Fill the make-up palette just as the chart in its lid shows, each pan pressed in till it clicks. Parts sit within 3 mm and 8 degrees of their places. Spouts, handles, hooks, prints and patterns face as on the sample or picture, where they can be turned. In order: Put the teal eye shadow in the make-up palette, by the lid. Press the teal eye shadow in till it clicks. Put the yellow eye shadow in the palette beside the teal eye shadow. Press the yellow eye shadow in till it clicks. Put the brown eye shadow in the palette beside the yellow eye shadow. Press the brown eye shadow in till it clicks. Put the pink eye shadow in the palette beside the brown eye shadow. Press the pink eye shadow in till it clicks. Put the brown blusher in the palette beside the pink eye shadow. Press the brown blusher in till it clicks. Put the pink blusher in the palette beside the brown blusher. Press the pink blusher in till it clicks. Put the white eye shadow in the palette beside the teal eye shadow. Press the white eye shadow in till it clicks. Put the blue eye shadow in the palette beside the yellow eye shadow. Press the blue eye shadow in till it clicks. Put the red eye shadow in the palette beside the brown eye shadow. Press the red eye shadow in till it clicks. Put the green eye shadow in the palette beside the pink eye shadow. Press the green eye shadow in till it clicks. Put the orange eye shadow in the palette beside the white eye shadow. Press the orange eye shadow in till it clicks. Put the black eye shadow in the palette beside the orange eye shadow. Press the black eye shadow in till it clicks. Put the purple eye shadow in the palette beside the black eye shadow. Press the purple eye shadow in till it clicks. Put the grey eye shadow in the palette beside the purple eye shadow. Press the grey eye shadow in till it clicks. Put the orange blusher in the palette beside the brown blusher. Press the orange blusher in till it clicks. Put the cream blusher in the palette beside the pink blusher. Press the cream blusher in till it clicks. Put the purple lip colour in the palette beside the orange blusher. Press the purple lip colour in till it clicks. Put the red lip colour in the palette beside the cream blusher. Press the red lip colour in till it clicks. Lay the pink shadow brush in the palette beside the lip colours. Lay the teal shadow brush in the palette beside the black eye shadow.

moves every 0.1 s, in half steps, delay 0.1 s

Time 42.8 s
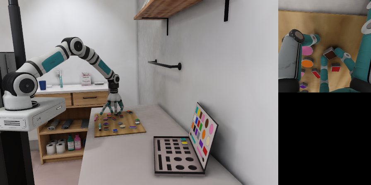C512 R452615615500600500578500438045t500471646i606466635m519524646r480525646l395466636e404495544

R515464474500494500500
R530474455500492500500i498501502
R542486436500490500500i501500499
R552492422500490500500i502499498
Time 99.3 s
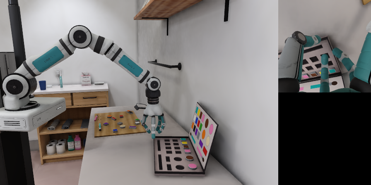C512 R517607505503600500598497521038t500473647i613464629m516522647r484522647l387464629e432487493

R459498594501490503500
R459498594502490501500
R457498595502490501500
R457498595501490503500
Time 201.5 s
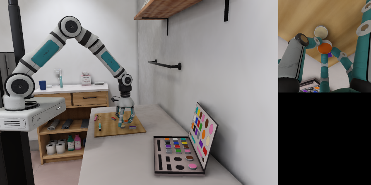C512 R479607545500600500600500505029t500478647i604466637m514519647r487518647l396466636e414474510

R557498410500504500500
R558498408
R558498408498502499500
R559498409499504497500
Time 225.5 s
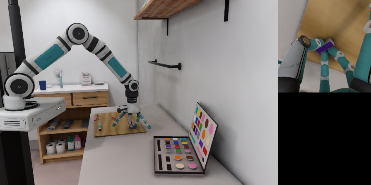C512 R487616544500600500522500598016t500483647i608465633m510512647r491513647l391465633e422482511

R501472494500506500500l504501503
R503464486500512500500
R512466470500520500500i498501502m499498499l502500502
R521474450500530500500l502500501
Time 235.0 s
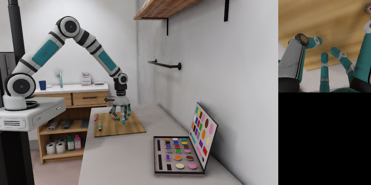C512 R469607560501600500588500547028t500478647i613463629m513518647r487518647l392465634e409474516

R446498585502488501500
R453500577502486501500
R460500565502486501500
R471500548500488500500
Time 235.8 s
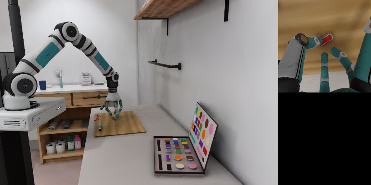C512 R454608587500600500579500561028t500478647i613463629m513518647r487518647l392465634e403478529

hold
R498498499
hold
R498500499
R496514498
R497528496500498500500
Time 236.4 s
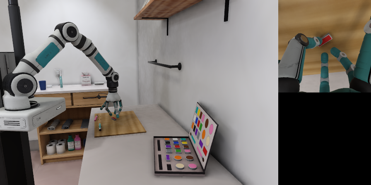C512 R454609587500600500579500561028t500478647i613463629m513518647r487518647l392465634e404478529

R499530497
R500524500t500502500m499499500r501499500l495498495
R498514499501500498500t500506500m497496500r503496500
R496508498
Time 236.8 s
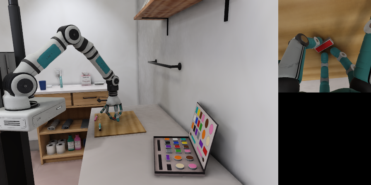C512 R454615587500600500579500562027t500479647i613463629m513518647r487517647l392465633e405481531

Rt500506500m497496500r503496500
Rt500505500m497496500r503496500
Rt500502499m499499499r501499499
Rt500503497i498501502m499498498r501498498l498500499
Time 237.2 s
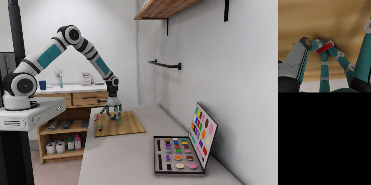C512 R454616587500600500579500562017t500484648i613463629m510514647r490514647l391464632e406482531

R499496497i496501503l500500499
R499488497t500505498i496502504m498497499r502496499l501500501
R499478497i496502504l503501502
R503468490500502500500t500504499i495502504l505502504
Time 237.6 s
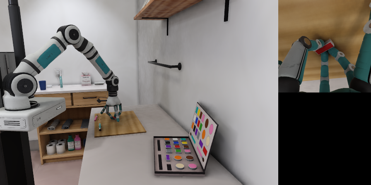C512 R454614587500600500579500562016t500485646i609464632m510514646r490514647l391464632e405481531

R507462479500506500500i498500501l503501503
R519468458500510500500m498496498l503501502
R529482436500512500500i498500501
R541492418500512500500
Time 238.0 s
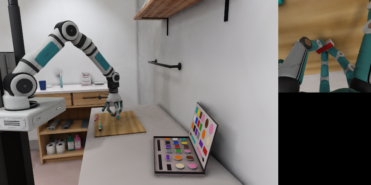C512 R457608581500600500582499558016t500485647i606465634m509514647r490513647l395466636e404477526

R547496407500512500500
R548498401500512500500
R548498401498512499500
R549498399498512499500
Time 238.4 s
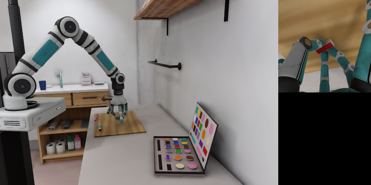C512 R467607560500600501587499550016t500485647i604466636m509513647r490513647l396466636e408473517

R547498398498512499500
R548498401500514500500
R548498401500514500500
R549498399498512499500
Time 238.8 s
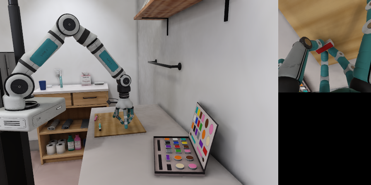C512 R478608539500600501591500541016t500485647i604466636m509513647r490513647l396466636e413472507

R548498401498512499500
R548498401498512499500
R548498401498512499500
R550498402500512500500
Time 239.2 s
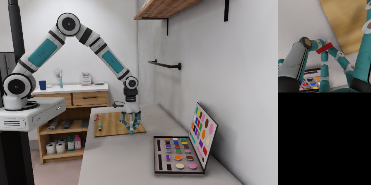C512 R488607517500600500594500533016t500485647i604466636m509513647r490513647l396466636e418473498

R548498401500514500500
R549498399498514499500m499497499r502496498
R549498399498512499500
R550498402498512499500
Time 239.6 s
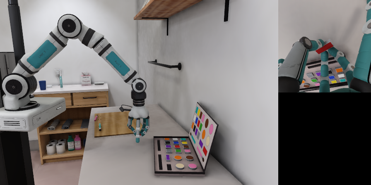C512 R499608495500600500597500523016t500485647i604466636m510514647r490513647l396466636e423476488

R548498401500512500500
R548498401501512498500
R548498401499512497500
R548498401498514499500
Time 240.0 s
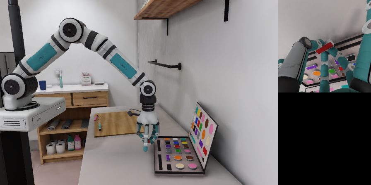C512 R510608473500600501599500514016t500485647i604466636m510514647r490513647l396466636e428481478

R548498401498514499500
R547500403498512499500
R547502407500512500500
R541508418500512500500
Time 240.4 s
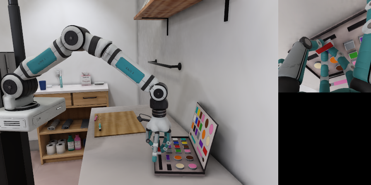C512 R520608452500600500600500505016t500485647i604466636m510513647r490513647l396466636e434490468

R533512432498512499500
R524514449499510497500
R516514463499510497500
R507510479
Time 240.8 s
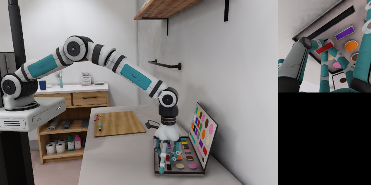C512 R527611438500600500600500496016t500485647i604466636m510513647r490513647l396466636e439500461

R503506490500502500500
hold
hold
hold
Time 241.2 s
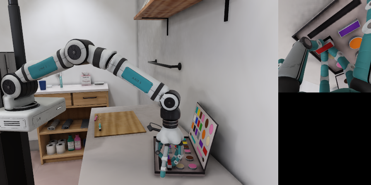C512 R528612436500600500600500494016t500485647i604466636m510513647r490513647l396466636e440504459

R500504500
R500508500
R497510501
R497508501
R497508501
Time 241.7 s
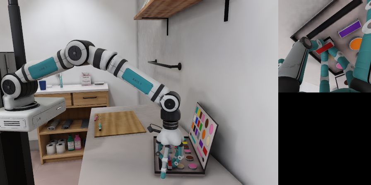C512 R528614436500600500600500494016t500485647i604466636m510513647r490513647l396466636e440504459

R498506499
hold
hold
R498500499t500503499m499498499r502497498
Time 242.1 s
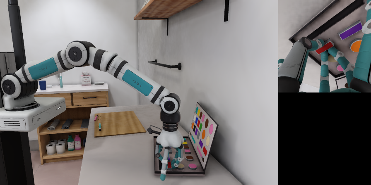C512 R528616436500600500600500494016t500485647i604466636m510513647r491513647l396466636e440505459

Rt500501500m500499500r501499500
Rt500499500m500501500r500501500
Rr499501500
Rt500499500m501501500
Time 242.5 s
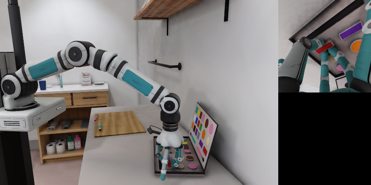C512 R528615436500600500600500494017t500484647i604466636m510514647r491514647l396466636e441505459

Rt500498500m501501500r499501500
Rt500496500m503503500r498503500
Rt500494500i503499498m504505500r496505500l497499498
Rt500494500i506498496m504505500l494498496
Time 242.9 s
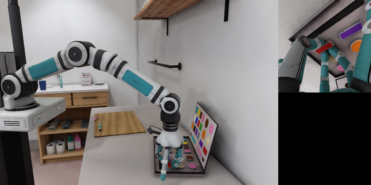C512 R528616436500600500600500494020t500482647i604466636m511515647r489515647l396466636e441505459

Rt500495500i507498495m503504500r497504500l493498494
Ri505499495l495498495
R498498499t500501500i504499497m500499500r500499500l497499497
R498486499t500504500m498497500r502497500
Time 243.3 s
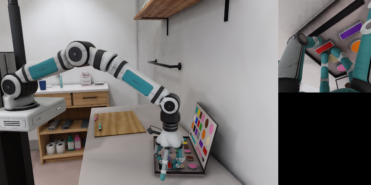C512 R528616436500600500600500494030t500477646i610464632m514519646r487519646l392465633e441505459

R498474499t500505500m497496500
R497474501t500505500m497496500r503496500
R496486500t500505500m497496500r503496500
Rt500505500m497496500r503496500
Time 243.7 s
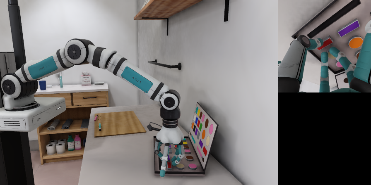C512 R528612436500600500600500494021t500482647i613463629m511515647r489515647l390464632e440503460

Rt500505500m497496500r503496500
R498502499t500505500m497496500r503496500
R498506499m497496500r503496500
R498510499t500503498i499501501m498497498r502497498l498499498
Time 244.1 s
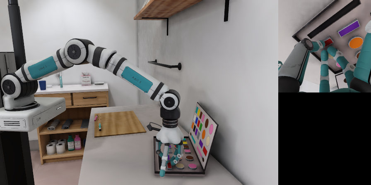C512 R528612436500600500600500494010t500488647i613463629m508511647r492511647l390464632e440503460

R498514499t500501500i501500500m499499500r501499500
R498522499t500501499i500500501m498498499r502498499
R496534500t500502500i496501503l500500499
R493544501i496501503l501501501
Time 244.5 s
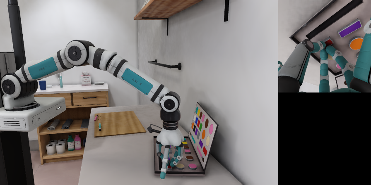C512 R528614436501600500600499494004t500489646i612464630m507507645r493507645l389464631e440505459

R493552501t500503499i494502505l502501502
R493556501
hold
Ri497501502
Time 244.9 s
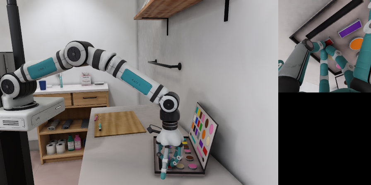C512 R528614436502600500600498494004t500489646i606466634m507507645r493506645l392465634e441506459

hold
R493554501
R493542501
R493528501
R493504501
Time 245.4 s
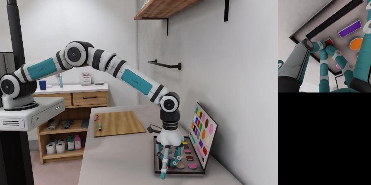C512 R528614436501600500600499494004t500489646i604466636m507506645r493506645l392465634e441506459

R492480502500498500500i500500501m498501500l501500500
R489464508500488500500t500499499i502499499m500502500r500502500l499500499
R484456516500478500500t500493500i505498496m503506500r497506500l497499497
R473472533500470500500t500489501i507498493m504508500r495508500l495498495
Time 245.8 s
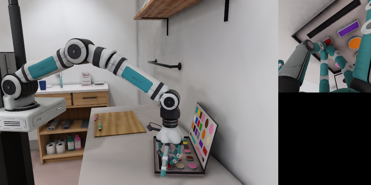C512 R528611437500600500600500498003t500491645i605466636m507508646r493508646l393465634e439502460

R465488547500464500500t500491501i507498494m504507501l496498496
R456498558500462500500r497505501
R451500564500462500500
R451498569500462500500
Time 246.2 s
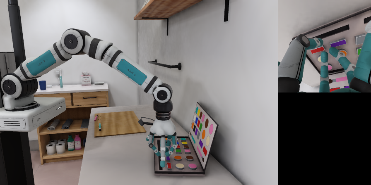C512 R521607446500600500597500523022t500481646i613464629m511515646r489515646l388463630e435492465

R452498567500462500500
R450498566502462501500
R449498568502462501500
R452498567500462500500
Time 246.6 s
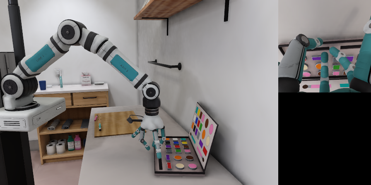C512 R511607462501600500587500550023t500480646i613463629m511516647r488516647l388463629e429483472

R452500567500462500500l499500500
R450500566500462500500
R450498566502462501500
R452498567502460501500
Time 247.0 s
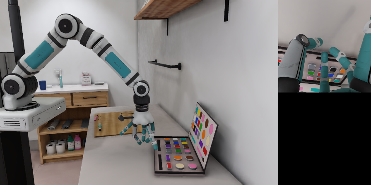C512 R500608477501600500569500573023t500480646i613463629m511516647r488516647l387463629e424477479

R452498567500462500500
R450498566500462500500
R450498566500462500500
R451500564500462500500
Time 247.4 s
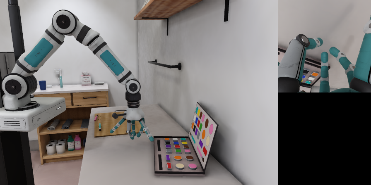C512 R490607492501600500544500590023t500480646i613463629m511516647r488516647l387463629e419472486

R450500566501462503500
R450498566502462501500
R450498566500462500500
R450498566500462500500
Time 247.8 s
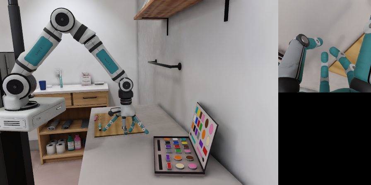C512 R480608507500600500517500599023t500480646i613463629m511516647r488516647l387463629e413469492

R452498567502462501500
R453498565502462501500
R453498565500462500500
R450498566500462500500
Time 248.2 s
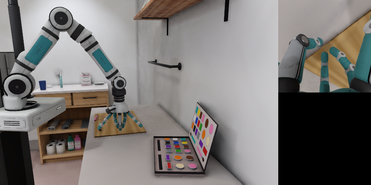C512 R470608522501600500488500599023t500480646i613463629m511516647r488516647l387463629e409466498

R450498566502460501500
R450498566502460501500
R450500566502462501500
R452498567500462500500
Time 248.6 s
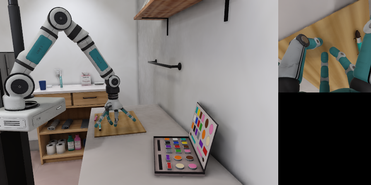C512 R460608537500600500459500591023t500480646i613463629m511516647r488516647l387463629e404465505

R452498567500462500500
R452498567502462501500
R450498566502462501500
R451498564502462501500
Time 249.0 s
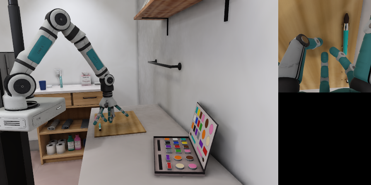C512 R450608552500600500435501576023t500480646i613463629m511516647r488516647l387463629e400466512

R451498564500462500500
R450498566500462500500
R450498566502462501500
R450498566502462501500
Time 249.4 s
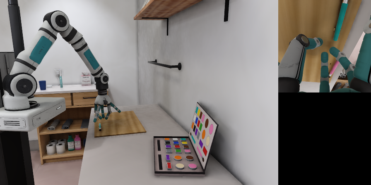C512 R439608567501600499416501554023t500480646i613463629m511516647r488516647l387463629e395466518

R453498565502462501500
R453500565500462500500
R454500562500462500500
R458500555502462501500
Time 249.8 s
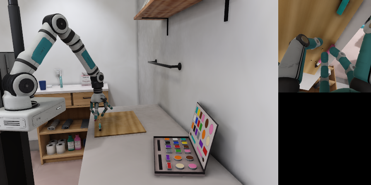C512 R430608580500600500405500531023t500480646i613463629m511516647r488516647l387463629e391469525

R466500545502462501500
R474502534502468501500
R483504523500474500500
R491502511500484500500
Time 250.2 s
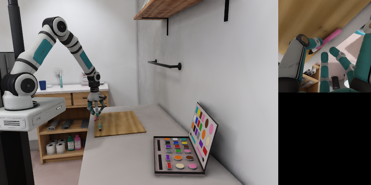C512 R422608592500600500400500500023t500480646i613463629m511516647r488516647l387463629e388471530

R495500504
hold
hold
hold
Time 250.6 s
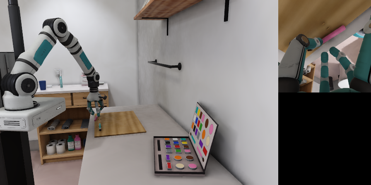C512 R421609594500600500400500493023t500480646i613463629m511516647r488516647l387463629e388472532

hold
hold
R500500496
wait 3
R500514500500498500500
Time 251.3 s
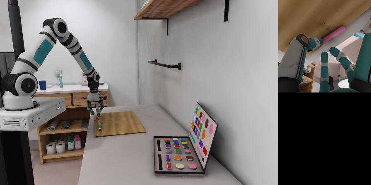C512 R421609594500600500400500493023t500480646i613463629m511516647r488516647l387463629e388472532

R500530500
R498532499
R498524499t500501500m499499500r501499500
R499514497t500505500m497496500r503496500
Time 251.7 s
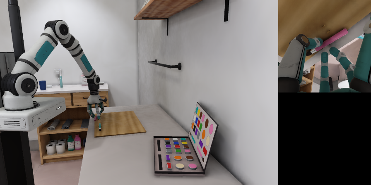C512 R421614594500600499400500492023t500480646i613463629m511516647r488516647l387463629e389475534

R499506497
R501502498t500505500m497496500r503496500
Rt500505500m497495500r503496500
Rt500505500m497496500r503496500
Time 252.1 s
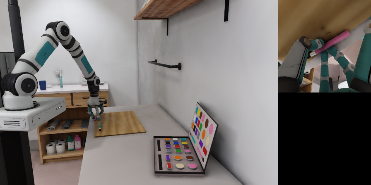C512 R421616594500600500400500492014t500485646i613463629m509512647r491512647l387463629e390476535

Rt500501499m498498498r501499499
R499500497t500501498i498501502m498497497r501499498l503501503
R499490497i496501503l505502504
R501478498i496501504m499497498
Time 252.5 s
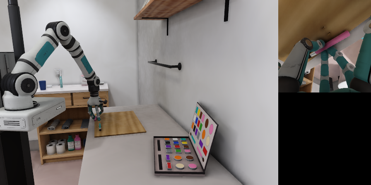C512 R421616594500600500400500492011t500486647i613464629m508512647r492511647l387463629e390476535

R503466495503506499500t500502499i496501503l503501503
R505460487500514500500t500503499i495502504l504501503
R515466474500526500500
R526480462500534500500i497501503m500499500l501500501
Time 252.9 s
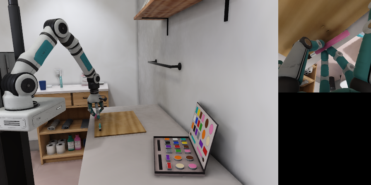C512 R422610593500600500400500497011t500486646i607465634m508511646r492511646l391465633e389472532

R535490449500538500500
R540496440500540500500
R542498436500540500500i502499498m499498499r500498500
R543500435500538500500
